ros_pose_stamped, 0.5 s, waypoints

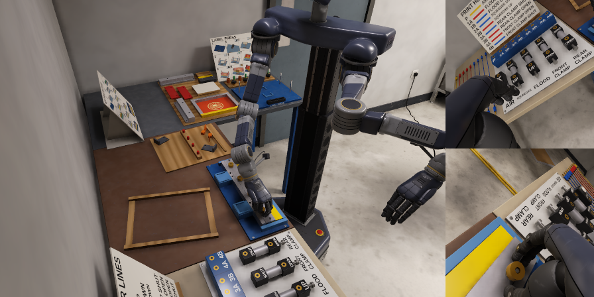R 515 137 55, 0 -1 -100, 20 98 -1, 33, tips 15 23 124, 23 71 126, 7 71 126, -10 40 66, -22 39 60. L 401 560 273, 0 0 -100, -92 38 0, 96, tips 15 12 123, 21 -106 124, 4 -106 125, -13 -107 122, -28 -104 102. Base. Camera 1257 632 1014, -58 -55 -60, -68 73 -1
right_pose: {position: {x: 0.5153, y: 0.1370, z: 0.0552}, orientation: {x: 0.100, y: 0.995, z: -0.004, w: 0.001}}
right_gripper: {position: 0.0326}
right_thumb: {thumb_x: 0.0151, thumb_y: 0.0230, thumb_z: 0.1244}
right_index: {index_x: 0.0234, index_y: 0.0706, index_z: 0.1257}
right_middle: {middle_x: 0.0066, middle_y: 0.0705, middle_z: 0.1256}
right_ring: {ring_x: -0.0098, ring_y: 0.0404, ring_z: 0.0661}
right_little: {little_x: -0.0216, little_y: 0.0389, little_z: 0.0600}
left_pose: {position: {x: 0.4010, y: 0.5602, z: 0.2734}, orientation: {x: 0.555, y: -0.832, z: 0.000, w: 0.002}}
left_gripper: {position: 0.0960}
left_thumb: {thumb_x: 0.0151, thumb_y: 0.0120, thumb_z: 0.1231}
left_index: {index_x: 0.0211, index_y: -0.1057, index_z: 0.1242}
left_middle: {middle_x: 0.0040, middle_y: -0.1062, middle_z: 0.1253}
left_ring: {ring_x: -0.0125, ring_y: -0.1069, ring_z: 0.1215}
left_little: {little_x: -0.0281, little_y: -0.1044, little_z: 0.1022}
base: {forward: 0.0000, left: 0.0000, turn_left: 0.000}

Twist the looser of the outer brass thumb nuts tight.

right_pose: {position: {x: 0.5152, y: 0.1371, z: 0.0554}, orientation: {x: 0.099, y: 0.995, z: 0.002, w: -0.001}}
right_gripper: {position: 0.0167}
right_thumb: {thumb_x: 0.0152, thumb_y: 0.0318, thumb_z: 0.1245}
right_index: {index_x: 0.0235, index_y: 0.0655, index_z: 0.1255}
right_middle: {middle_x: 0.0066, middle_y: 0.0600, middle_z: 0.1252}
right_ring: {ring_x: -0.0098, ring_y: 0.0397, ring_z: 0.0664}
right_little: {little_x: -0.0212, little_y: 0.0390, little_z: 0.0603}
left_pose: {position: {x: 0.4013, y: 0.5603, z: 0.2732}, orientation: {x: 0.555, y: -0.832, z: 0.000, w: 0.002}}
base: {forward: 0.0002, left: 0.0002, turn_left: 0.001}
